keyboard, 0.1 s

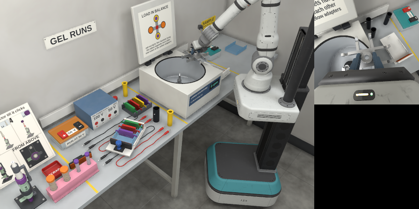R 241 855 1569, -24 80 54, 91 -2 42, 35. Base. Camera 1117, 0 63 78, 100 0 0

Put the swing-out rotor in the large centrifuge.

> a18 f5 s16 q4 x10
